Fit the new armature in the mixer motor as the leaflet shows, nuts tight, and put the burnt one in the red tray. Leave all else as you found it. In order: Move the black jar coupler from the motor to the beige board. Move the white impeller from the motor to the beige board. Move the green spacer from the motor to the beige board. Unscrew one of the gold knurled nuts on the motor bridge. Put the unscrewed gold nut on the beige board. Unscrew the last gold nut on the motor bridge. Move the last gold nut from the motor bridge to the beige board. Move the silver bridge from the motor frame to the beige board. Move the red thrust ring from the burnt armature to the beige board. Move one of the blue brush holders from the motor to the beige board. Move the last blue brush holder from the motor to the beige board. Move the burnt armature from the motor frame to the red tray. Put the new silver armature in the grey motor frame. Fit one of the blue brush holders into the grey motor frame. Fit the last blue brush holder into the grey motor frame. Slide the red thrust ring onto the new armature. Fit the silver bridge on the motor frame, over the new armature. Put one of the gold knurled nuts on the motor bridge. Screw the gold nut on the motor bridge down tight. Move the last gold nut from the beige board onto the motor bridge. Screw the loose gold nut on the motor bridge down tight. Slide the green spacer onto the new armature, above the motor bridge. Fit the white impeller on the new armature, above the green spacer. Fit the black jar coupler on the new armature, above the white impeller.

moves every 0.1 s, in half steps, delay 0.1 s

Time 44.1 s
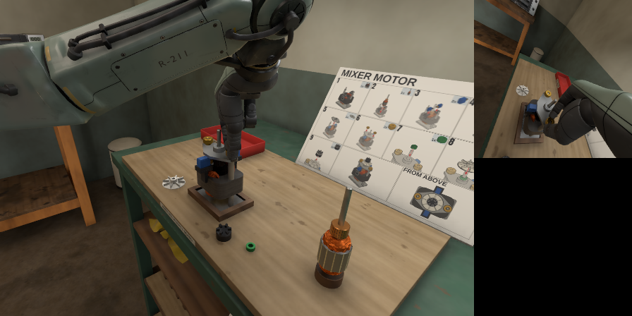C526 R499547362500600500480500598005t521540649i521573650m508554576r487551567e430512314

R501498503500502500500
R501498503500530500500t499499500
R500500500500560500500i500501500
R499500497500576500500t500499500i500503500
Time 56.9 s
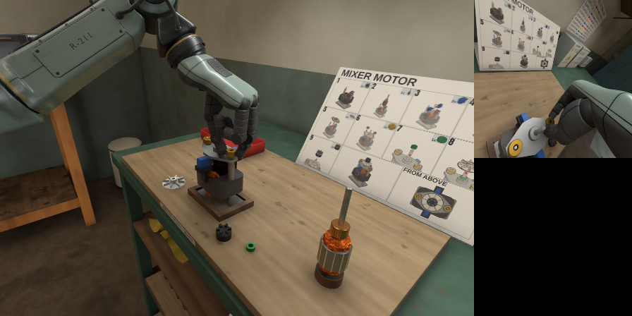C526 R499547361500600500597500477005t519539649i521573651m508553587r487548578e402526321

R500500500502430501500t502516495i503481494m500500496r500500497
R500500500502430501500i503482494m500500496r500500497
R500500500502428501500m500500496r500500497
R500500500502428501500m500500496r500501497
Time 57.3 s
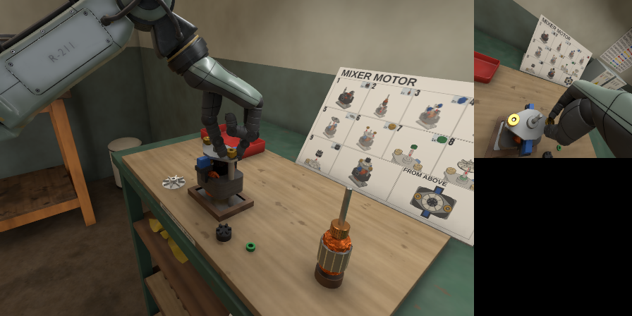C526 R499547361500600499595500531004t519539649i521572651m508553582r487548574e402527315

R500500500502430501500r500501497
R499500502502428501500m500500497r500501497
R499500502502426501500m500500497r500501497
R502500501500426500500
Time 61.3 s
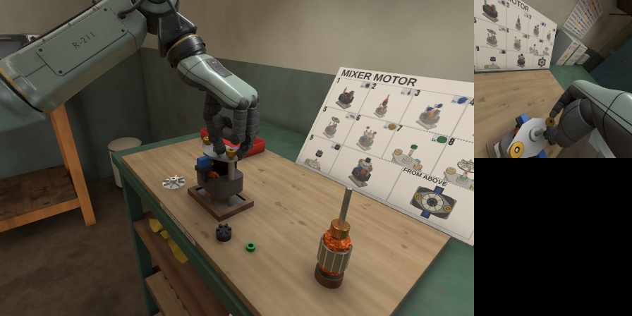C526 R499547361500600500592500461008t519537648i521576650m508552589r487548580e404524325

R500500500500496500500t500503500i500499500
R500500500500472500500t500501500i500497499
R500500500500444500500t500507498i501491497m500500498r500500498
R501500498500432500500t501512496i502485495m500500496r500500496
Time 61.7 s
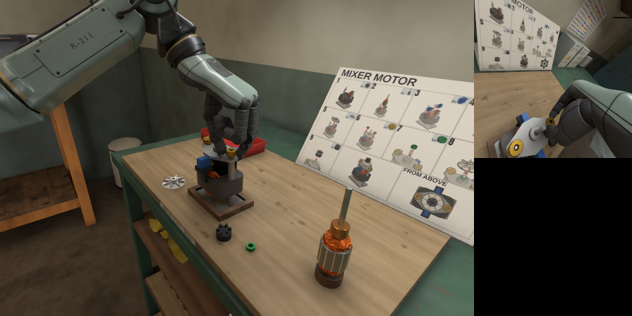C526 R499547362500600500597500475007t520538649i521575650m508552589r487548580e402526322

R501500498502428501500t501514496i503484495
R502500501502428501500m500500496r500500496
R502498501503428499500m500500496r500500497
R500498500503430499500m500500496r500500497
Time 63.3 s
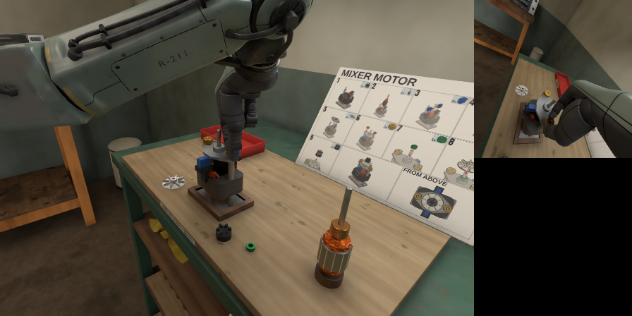C526 R499547362500600500481500598005t521538648i522572650m508554576r486551567e429513314

Rt499510497i501491497
R500500500500498500500t499504499i500496499
R500498500500494500500t500499500i501500500
Ri500501500
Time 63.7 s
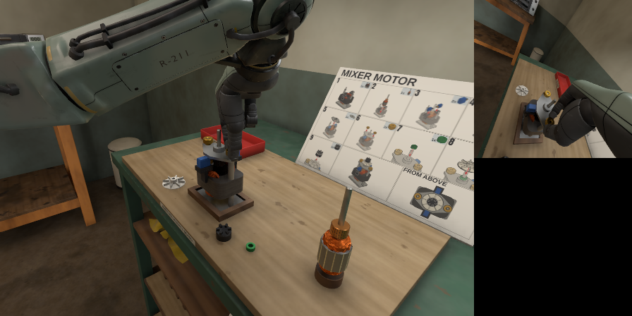C526 R499547362500600500480500598006t521538649i521573650m508554576r486551567e430512315

Rt500499500
R500500500500524500500t500499500i500501500
R500500500500556500500t500498500i500502500
R498500499500574500500t500497500i500503500
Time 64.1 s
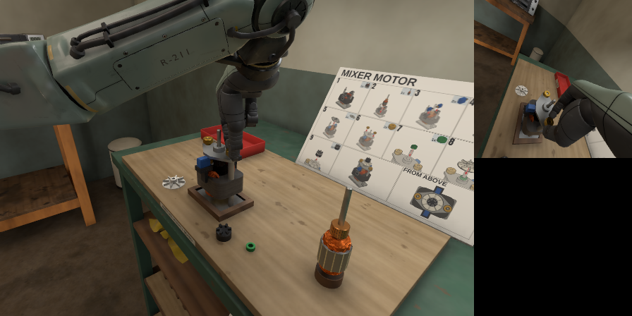C526 R500547362500600500492500600009t521536649i522575650m508554576r486551567e425516313

R498498499500580500500
R498500499500582500500i499502500m500499504r500499503
R498502499498580499500t499499500m500498508r500499506
R498500499499576497500t499500500i499501500m500499510r500499507
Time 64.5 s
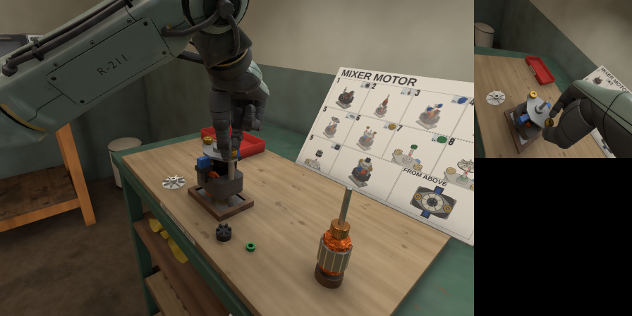C526 R499547362499600500551500586013t521533649i521578650m508553578r486551569e411524313

R498500499501574498500i499501500r501499507
R498500499500572500500m500501505r501499506
R500500500498572499500r500499504
R500500500498572499500m500500503r500499503
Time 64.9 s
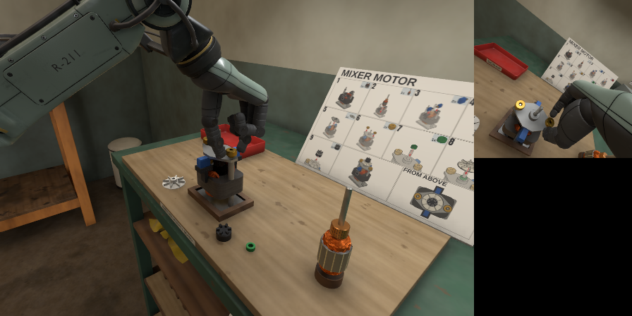C526 R499547361499600501590500544013t520533649i520579650m508552587r487549578e402527315

R499500502498572499500
R497500501498572499500
R498500499498574499500
R500500500498572499500
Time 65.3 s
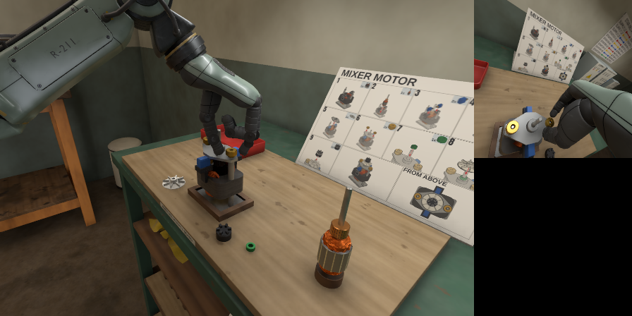C526 R499547361500600501599500490013t520533649i520579650m508552589r487548580e402526321

R499500502497550501500
R499500502497522501500
hold
hold
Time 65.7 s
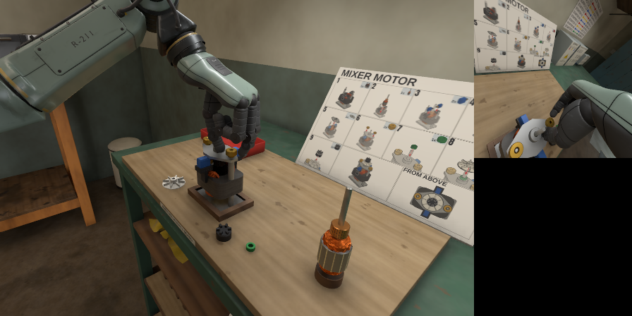C526 R499547362500600501592500460013t520533649i520579650m508552589r487548580e404524325

R500500500t499501500
R500504500t499504500i500496500
Rt500505500i501495500
Rt500505500i501495500
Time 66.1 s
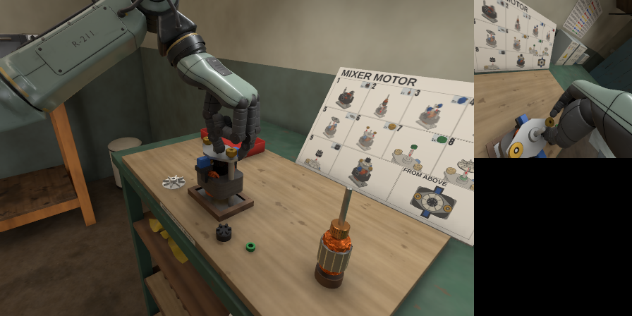C526 R499547361500600500592500460010t519535649i520577650m508552589r487548580e404524325

Rt500505500i501495500
R500500500500494500500t500502500i499500500
R500500500500468500500t500505498i500495498m500500499r500500499
R500500500500442500500t501510496i502489496m500500496r500500496
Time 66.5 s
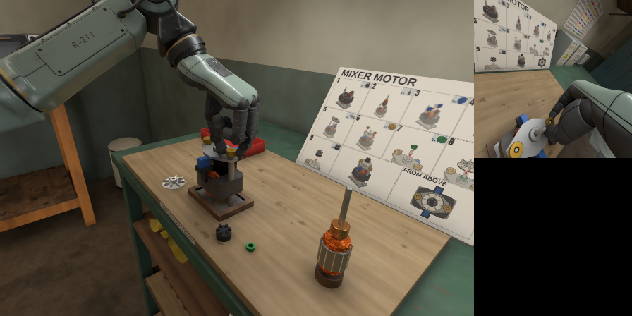C526 R499547362500600500594500466006t519539649i521575650m508552589r487548580e403525323

R501500498500430500500t501514495i502484495
R503498499500428500500m500500496r500500496
R502498501501428498500i502486496m500500496r500500497
R500498500503430499500m500500496r500500497
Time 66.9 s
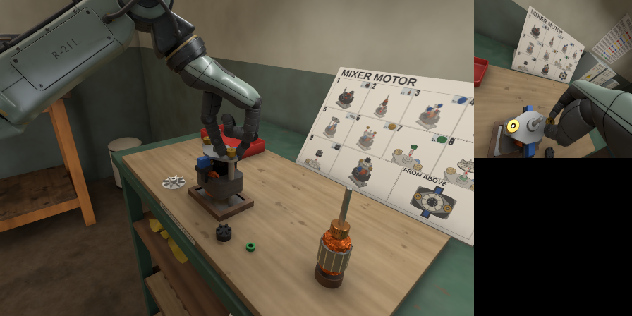C526 R499547361500600499598501518004t520539648i521573650m508552585r487548575e401527316

R501498498502430501500m500500496r500500497
R502498501502428501500m500500496r500501497
R502498501502426501500
R502500501502426501500m500500497r500501497
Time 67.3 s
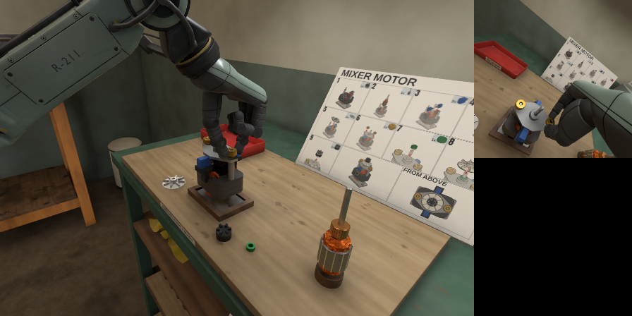C526 R499547362500600499574500567004t519539648i521572650m508553580r487549571e407525313

R502498501502426501500
R502498501499422502500m500501498r500501498
R502500501499418502500
R502498501501422503500m500501498r500502499
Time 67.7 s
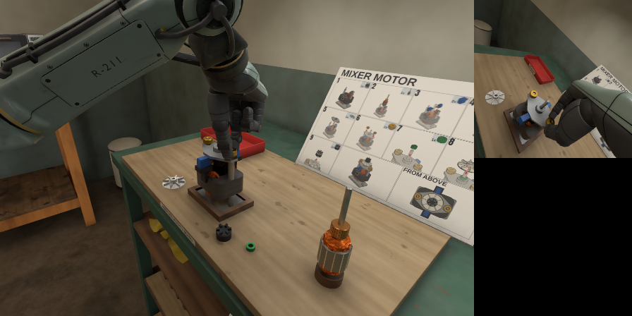C526 R499547362501600499524500597005t520539648i521572650m508553577r487550569e420519313

R502498501501430503500
R502498501499456502500
R500498500499484502500
hold
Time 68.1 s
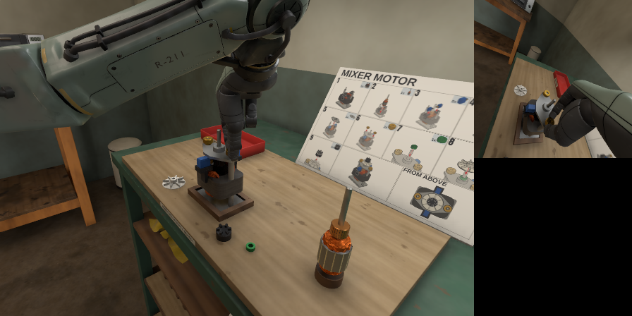C526 R499547362500600500482500598005t520539648i521572650m509554575r487552568e429513314

R500498500500500500500
Rt501511497i502490497
R502498501500496500500t500504499i500496499
R502498501500494500500t500499500i500501500
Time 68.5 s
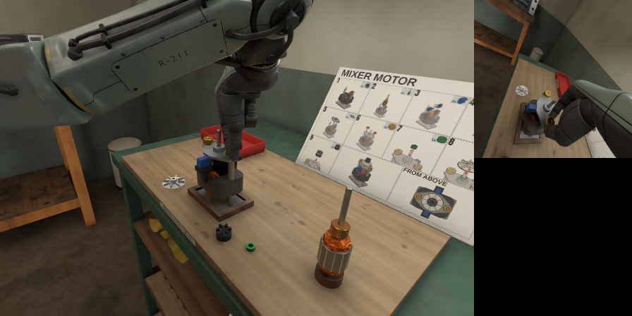C526 R499547362500600500481500598005t520539648i521572650m509554575r487552568e429512314

R500498500500496500500
R500498500500500500500
R500498500500528500500t500499500i500501500
R500500500500558500500t500498500i500502500
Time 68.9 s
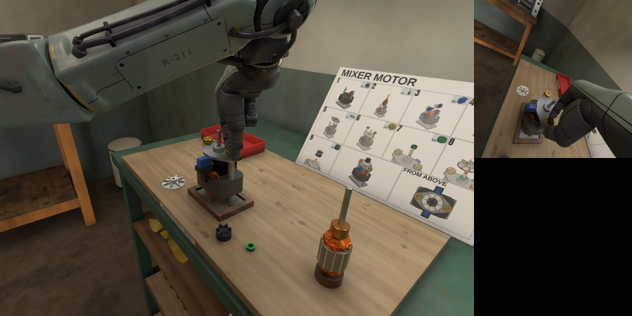C526 R500547362500600500482500598008t520537648i521574650m509554575r487552568e428514314

R498500499500574500500t499497500i499503500
R498500499500582500500t500497500
R498500499500582500500i500502500m500499505r500498504
R498500499498578499500t500499500i500502500r500499506
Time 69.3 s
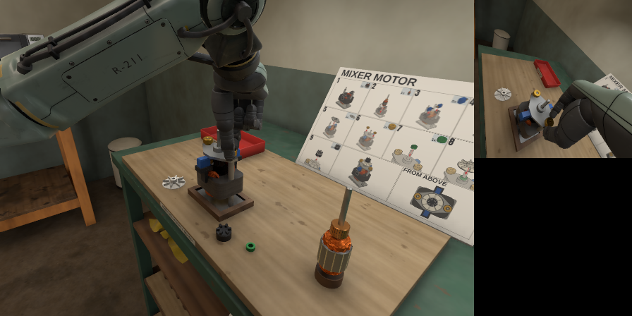C526 R499547362500600500539500592012t520534648i521577650m509554575r487552568e413522312

R498502499498576499500m500499509r500499506
R498502499501574498500m500500505r500499506
R498500499499572497500r500498505
R500498500498572499500m499500503r500498504
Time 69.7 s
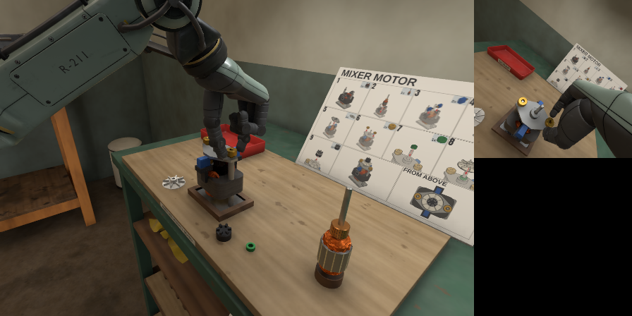C526 R499547361500600501583500555013t520533648i521579650m509552584r487549576e403527314

R499500502498572499500r500499503
R497502501498572499500
R498500499498572499500m500500503
R498500499498574499500
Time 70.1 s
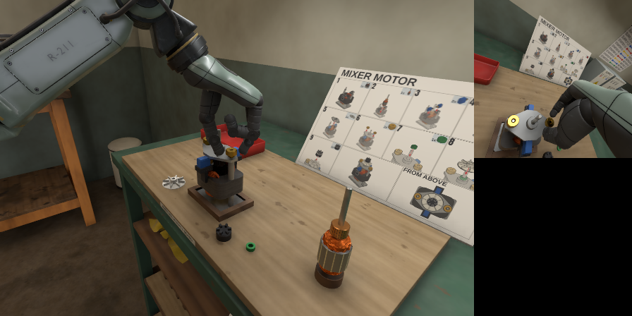C526 R499547361500600501600500503013t520533648i521579650m508552587r487548580e401527319

R499500502498572499500m500500503
R499500502497548501500
R499500502497518501500
hold
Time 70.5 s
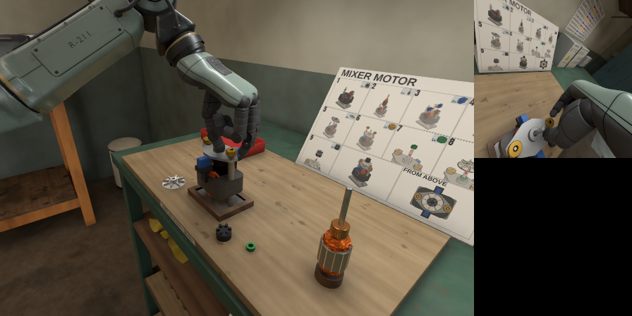C526 R499547362500600501592500461013t520533648i521579650m508552590r487548580e404524325

hold
R500502500i500499500
R500504500t499504500i500496500
Ri500495500
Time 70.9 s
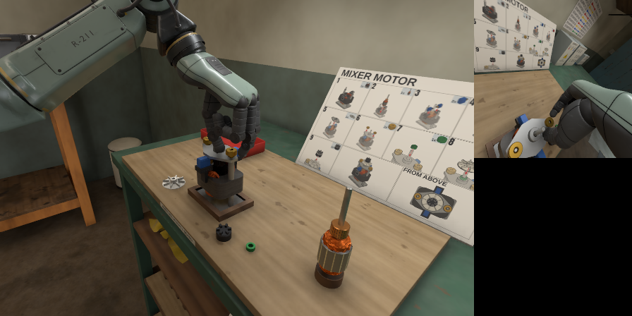C526 R499547361500600500592500461013t520533648i521579650m508552590r487548580e404524325

Ri500495500
Rt500504500i500495500
R500500500500496500500i500499500
R500500500500470500500t501501500i501496499
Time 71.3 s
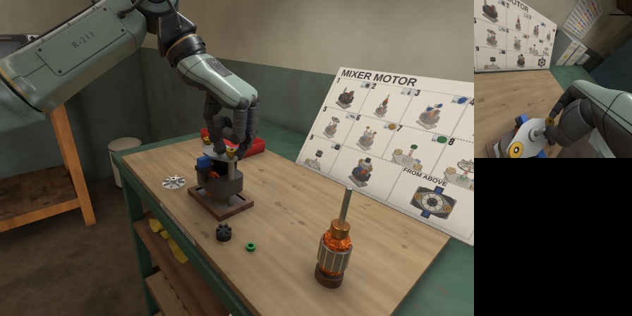C526 R499547361500600500592500461007t519537649i521574651m508552590r487548580e404524325

R500500500500440500500t501507498i502491497m500500497r500501498
R501500498500430500500t501512496i502485495m500499496r500500496
R501500498502430501500t500514496i502484495
R500500500502428501500t500514496i502484495m500500496r500500496
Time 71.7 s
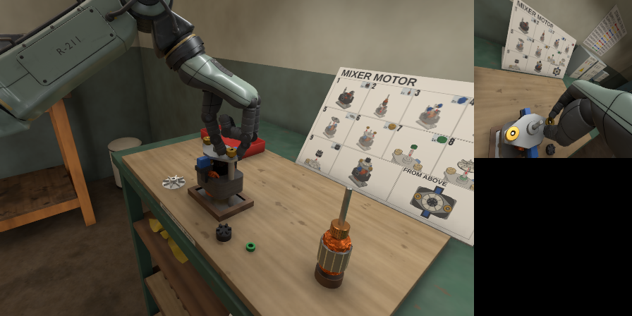C526 R499547361500600499600500504005t520539648i521573650m508552587r487548577e401527318

R500500500502428501500m500500496r500500497
R500500500502430501500m500500496r500500497
R500500500502428501500m500500496r500501497
R500500500502426501500
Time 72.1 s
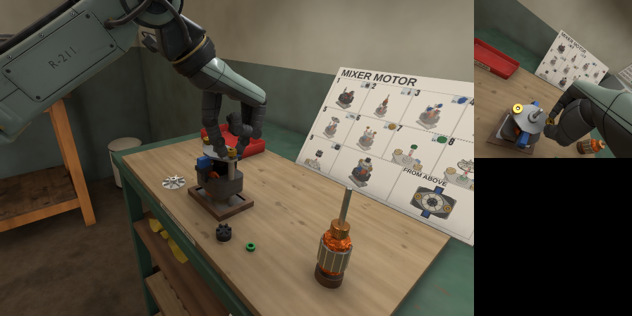C526 R499547361500600499583500556005t520539648i521573650m508552582r487548573e405526314

R500500500502426501500m500500496r500501497
R502500501502426501500
R502500501500422500500m500501497r500501497
R500500500499420502500
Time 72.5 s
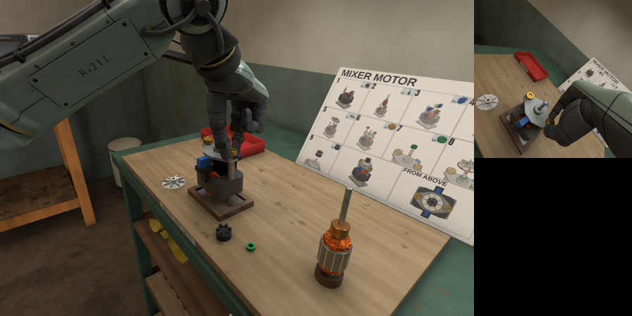C526 R499547362501600500539500592005t520539648i521572650m508552578r487550570e416521312

R500498500501422503500
R502498501501428503500m500501499r500501499
R500498500499456502500
hold
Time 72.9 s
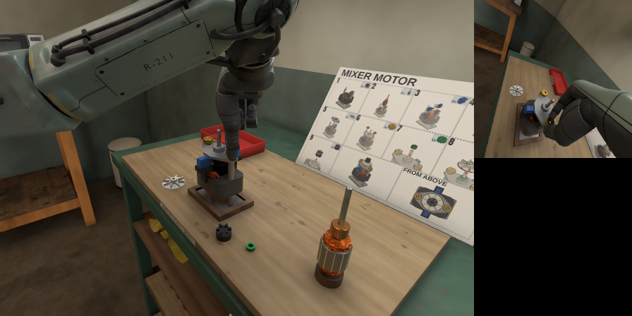C526 R499547362500600501484499599005t521539648i521572650m508553576r487551568e429513314

R500498500500498500500t498512496i502487496
Rt498507498i502492498m500500499
Rt498505498i501493498
Rt499504499i501494499m500501500
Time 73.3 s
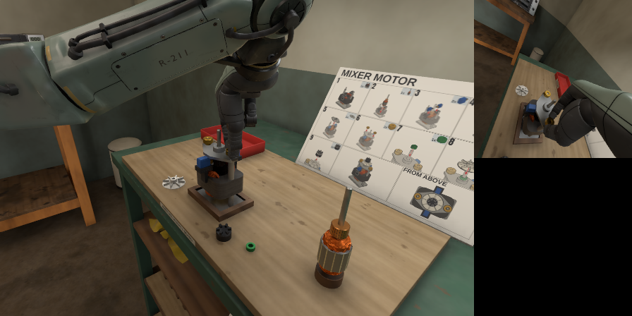C526 R499547362500600501481500598006t520538648i521573650m508554576r487551567e429513314

R500500500499498502500t500502499i500497499m500500501
R500500500499494502500t501500500i500500499
R500500500500494500500i500500499
R500498500500500500500t500499500i500501500
